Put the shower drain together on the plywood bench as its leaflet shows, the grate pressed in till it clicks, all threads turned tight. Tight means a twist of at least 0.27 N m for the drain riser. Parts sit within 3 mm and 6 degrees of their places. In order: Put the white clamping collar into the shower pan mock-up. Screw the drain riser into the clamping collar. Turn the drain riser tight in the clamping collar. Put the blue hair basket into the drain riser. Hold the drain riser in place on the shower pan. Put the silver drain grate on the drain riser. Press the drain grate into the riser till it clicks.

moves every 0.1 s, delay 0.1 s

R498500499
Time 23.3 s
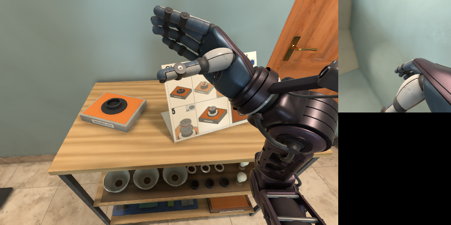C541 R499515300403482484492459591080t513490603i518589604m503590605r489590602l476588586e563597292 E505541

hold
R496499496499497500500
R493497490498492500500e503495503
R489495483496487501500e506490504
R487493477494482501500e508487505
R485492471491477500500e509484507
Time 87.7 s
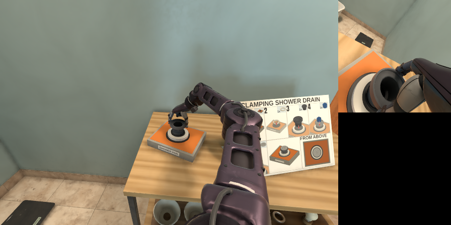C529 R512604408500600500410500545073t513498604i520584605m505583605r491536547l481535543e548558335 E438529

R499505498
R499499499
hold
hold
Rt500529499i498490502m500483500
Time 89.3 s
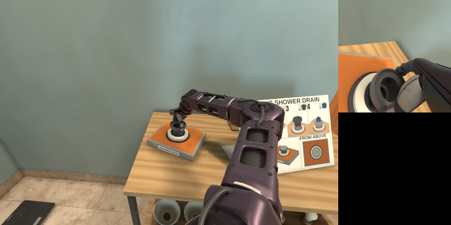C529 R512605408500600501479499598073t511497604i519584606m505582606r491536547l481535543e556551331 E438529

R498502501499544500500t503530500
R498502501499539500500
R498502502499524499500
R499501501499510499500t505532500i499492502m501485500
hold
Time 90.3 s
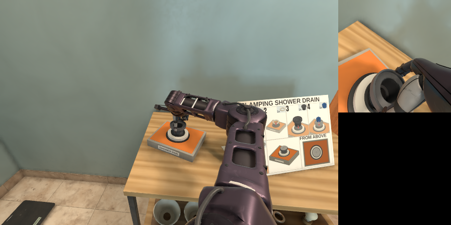C529 R512605408500600501536499593075t510495604i519584606m505582606r491536547l481535543e550556335 E438529

R498503501t500497500m500505500
hold
R499500499
R499500498499490500500t501503501
R499501498499476500500
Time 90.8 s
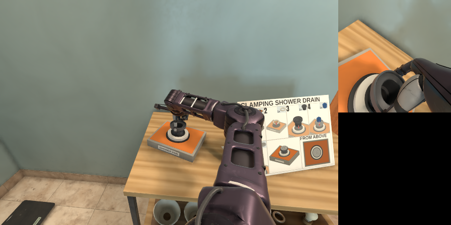C529 R512605409500600500536500593080t509489603i519586605m505587606r491536547l481535543e549557335 E438529

R500500498500465500500t501504501i501502499
R500500499500462501500
R495500503500472501500t500504501
R487500508t499504501
R477500515
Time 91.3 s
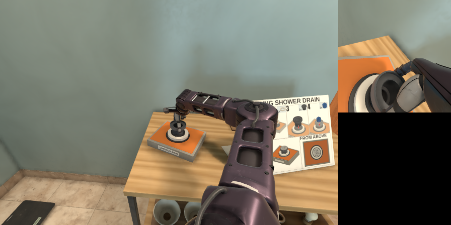C529 R511605410500600499486501599080t511488602i519585606m505587606r491536547l481535543e554552332 E438529

R471500521500499500500t499509502i500502499
R476501530t497513503
R487501536t493515503i500502499
R503501536t490512502
R515500532t488509501
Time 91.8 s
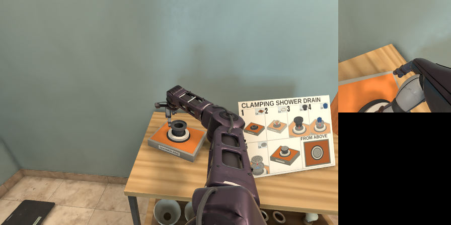C529 R501606422499600498485502599077t517495604i519583606m505587606r491536547l481535543e540563339 E438529

R526500521501500499500t489505500
R532500511t497497499
R535500498t504491499i500505499m501501500r500498502l501499503
R533500486t506490499r500499503
R525498475m500502499r500498506l501499505
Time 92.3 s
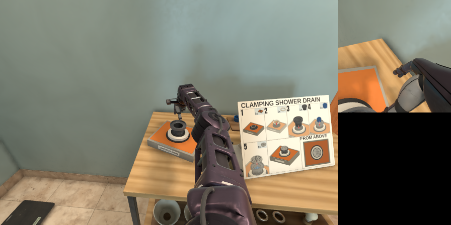C529 R515606429500600499485501599077t509496604i519585606m505587606r491535549l482534544e530565341 E438529

R514497466t503494499
R499498461t504494499i501501500l500499503
R485499462t506492498
R471500472
R462500485t511497500
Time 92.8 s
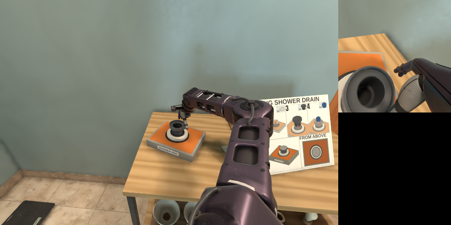C529 R517606414500600500485500599080t505487602i520588605m505589605r491534554l482533549e552551333 E438529

R460501501t512502502
R463500516t511507503
R473501528t506511504
R485501534t501513505
R499501535t498512505e454522513
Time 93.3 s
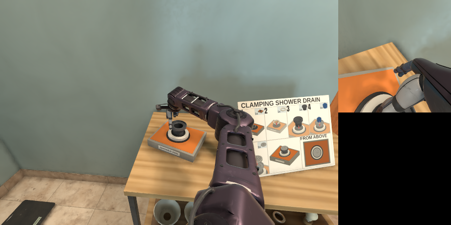C529 R502606418500600499485501599080t522485601i520588605m505589605r491534554l482533549e544560337 E438529

R513500532t495509503
R523499523t493503501
R531500511t491502500
R535501498t491500499
R535500486t491497498
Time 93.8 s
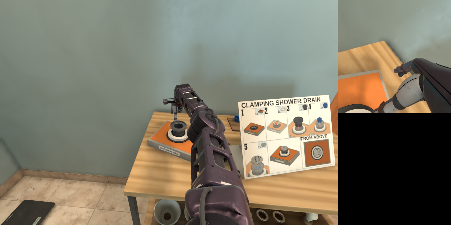C529 R511606430500600498485502599078t516497605i520588605m505589605r491534554l482533549e527565342 E438529

R526498475501500500500t495494498
R513496466t498494499r500500501
R497498461t502496500
R484500463t505496499
R478501469498500501500t509496500
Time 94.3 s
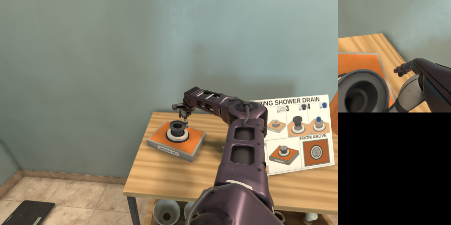C529 R519606417501600500485500599080t504492603i520588605m505589605r491534555l482533549e550553334 E438529

R477501475t512499501
R483500485t512502502
Rt508504502
Rt500502501
Rt497502501
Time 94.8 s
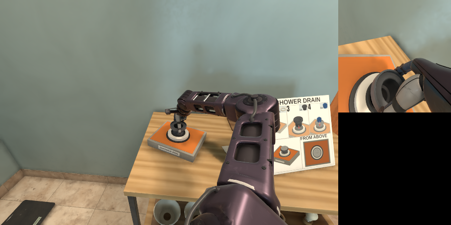C529 R512606409500600499485501599080t516488603i520588605m505589605r491534555l482533549e554547331 E438529

Rt496502501
R499500499t497503501
R499500499500499500500t497503501
R500500499500488500500
R500500499500472500500t498503501
R500500500500460500500
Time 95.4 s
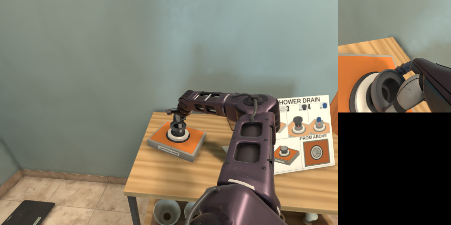C529 R512606408500600498475502597080t512490603i520588605m505589605r491534555l482533549e554547331 E438529

R500499500500456501500
R499500500500455501500
R499499500501454501500
R498499500501455500500
R498500499501469501500
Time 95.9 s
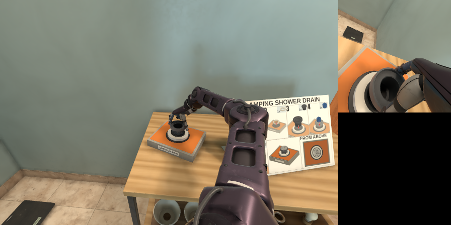C529 R512606409500600498416501554080t512490603i520589604m505589605r491534555l482533549e551555334 E438529

R498501497500486500500
hold
hold
Rt500502501
Rt501501500m501488500r500500501l501500501
hold
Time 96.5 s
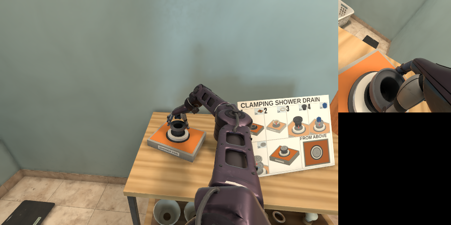C529 R512606409500600499407500536080t512491604i520588605m505589605r491534555l482533549e543560337 E438529

Rt501504501i500499500m500501500
Rt500518503i499492502m500499500r500500499l500501499
Rt501534502i499486503m500490500r500500497l500500498
Rt502544499i499480503m500483499
Rt502542499m500485500r500500497l501500498
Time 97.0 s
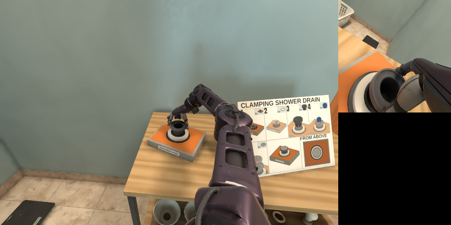C529 R512606409500600499407500537077t512494604i520587605m505581605r491534554l482533549e543560337 E438529

Rl501501498
R499501499500510499500i499480503r500500498
R499502499500528499500r500500498l500500498
R500503499500541498500
R500503498499546498500t503541499r500500498l500500498
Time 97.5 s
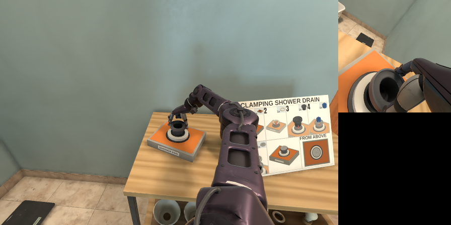C529 R512606409499600499414500551075t511495605i521585606m506580606r491534551l482533546e548557335 E438529

R498503499499546499500e511481491
R498503499499545499500
R497503499499544499500t506541499i497481503r500501499l500501499
R497503500499546498500
R497502500499548498500
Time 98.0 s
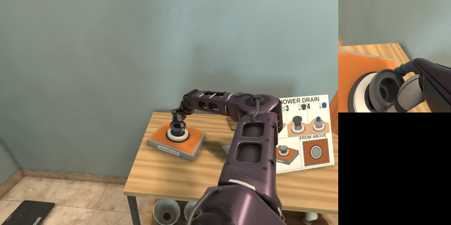C529 R512605409498600499473500596075t510495605i521585606m506581606r492534549l482534544e554546331 E438529

R497502501499549498500
R497502501499544499500t506541499i499482503r500501499l500501499
R498502501499527499500
R498502501499511500500
Rt509542499r500501499
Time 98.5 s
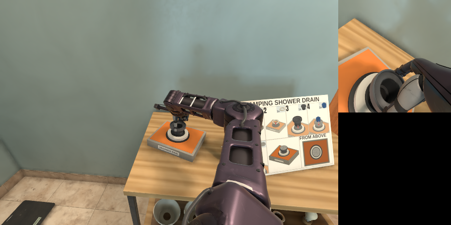C529 R512606409500600500543500590074t509495604i519584606m505580606r492535548l481535543e548555336 E438529

R499500500500500500500
hold
hold
hold
hold
Rt506536501i499486503m500488499
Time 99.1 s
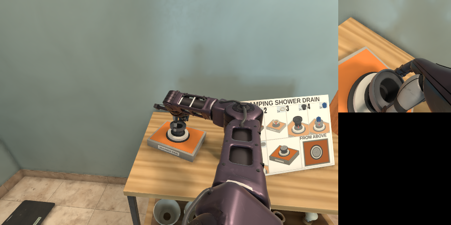C529 R513606408500600501544499590074t511495605i520584606m505580606r492536547l481535543e548554336 E438529

R498499501t502515503i499494502m500495500
Rt500499500i500501500m500501500
R498498501t500498499i500502499m500503500
R498497500t501499500
R499496500
R499493499
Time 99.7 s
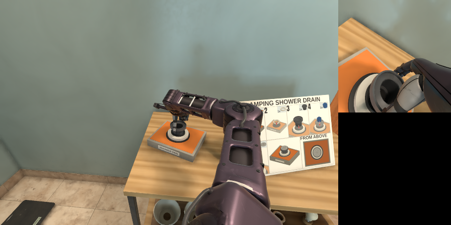C529 R512605408500600500544500590080t511491603i519585605m504583607r492536547l481535543e548555335 E438529

R500489499
R500482499m500503500r500500501l500500501
R500478499t501500500i501501500m501504499r500499503l500499503
R499484499i501502500m501504499
R499493499r500498505l501498504
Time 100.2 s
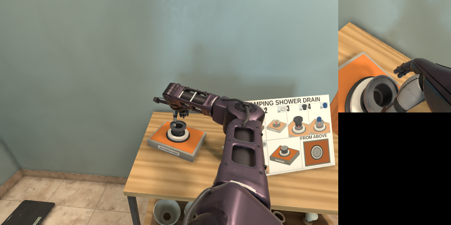C529 R512598408499600500544500590080t512491604i520587605m505586606r492535549l481535544e548554335 E438529

Rr500500503l500499502
Rm500501500r500500503
Rr500500503l500500501
R499499499500491500500r500500502
R499499499500476500500r500500502l501500501
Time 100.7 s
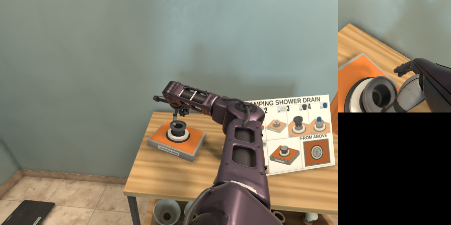C529 R512597408500600500544500590080t512491604i520588605m505588606r492534554l481533548e548554335 E438529

R500499499500463500500l501499502
R501499498500459500500
R500505499500467500500
R498515500500482500500l500500501
R497521500
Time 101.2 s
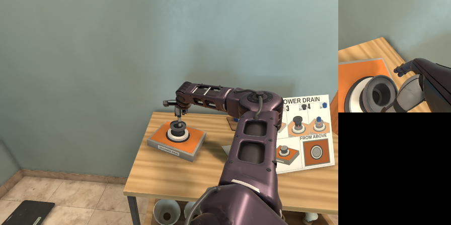C529 R512598408500600500490500600080t512491604i520588605m505588606r492534555l482532550e554545331 E438529

R497519499
R499513499
R500508498
R495503502
R487501508
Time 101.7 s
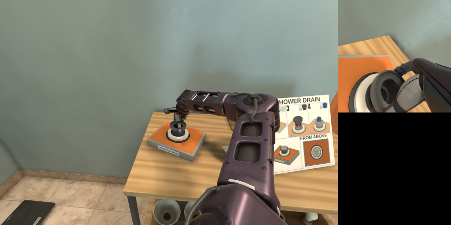C529 R512606408500600500488500599080t512490603i520588605m505588606r492534555l482532550e553547331 E438529

R478500515
R473500520t502504502
R476500527t501509504
R485500534t498512505
R499501535t495513504
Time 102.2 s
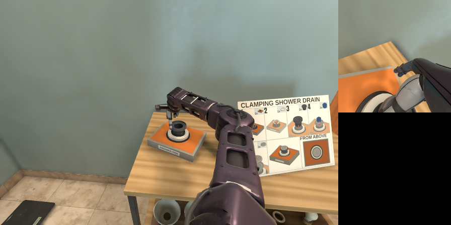C529 R502606418500600499488501599080t518485602i520588605m505588606r492534555l482532550e545560337 E438529

R512501532t493510503
R524500524t492507502
R532499513t492502500
R535499500t498497499
R535499488t501494499
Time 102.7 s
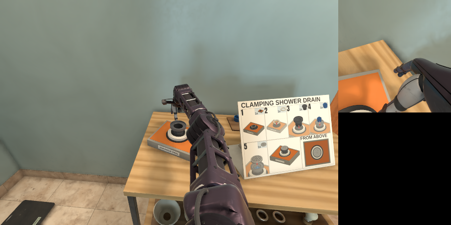C529 R511606430499600499488501599078t510497605i520588605m505588606r492534555l482532550e527567341 E438529

R527498477t502493498
R514497466t502491498e554453483
R499498461t503492498
R487500461t506489497
R473500470t510490498
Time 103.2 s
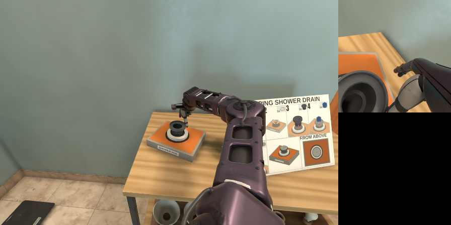C529 R519606417501600500487500599080t504493603i520588605m505588606r492534555l482532550e548552334 E438529

R463499483t514495500
R461500499t514502502
R463501513t511507504
R473501525t506510504
R485500533t502511505
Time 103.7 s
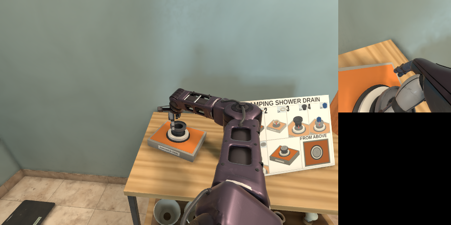C529 R504606415500600499487501599080t519483601i520588605m505588606r492534555l482532550e548554336 E438529

R498501534t498509503
R510501532t495507503
R521500523t493504502
R530500513t493501500
R535500500t494498499
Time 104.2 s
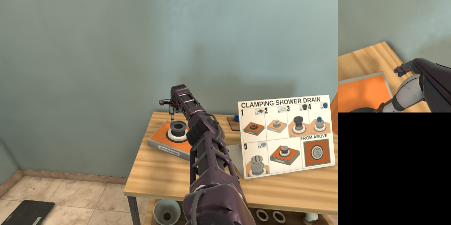C529 R507607429499600499488501599080t518495605i520588605m505588606r492534555l482532550e527569341 E438529

R535499488t494495499e544490491
R527497476501500499500t495493498e560472485
R515497465t496490497e556450482
R499499460t498489497
R487501461498501501500t503488497
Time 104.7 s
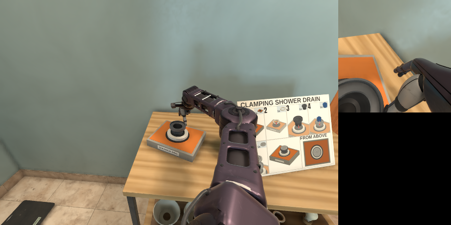C529 R519606421501600501488499599079t506496604i520588605m505588606r492534555l482532550e545558336 E438529

R474500470t508490498
R465500483t512495500
R462500499t513501502
R463501513500500501500t511505503
R472500526t507509504
